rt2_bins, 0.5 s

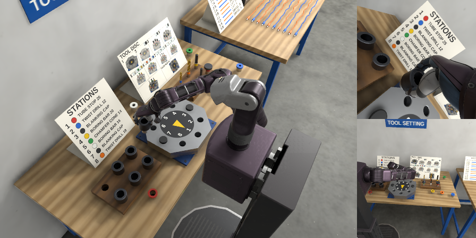R 506 -113 942, 0 1 -100, 95 31 0, 45, tips 13 10 105, 20 67 105, 5 69 105, -9 36 47, -19 35 43. Base. Camera -47 472 1997, 33 -52 -79, -84 -54 1

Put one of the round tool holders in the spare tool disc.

0 128 88 106 129 127 101 159 128 128 128 128 128 128 128 128 128 128 128 128 128 128 128 128 128 128
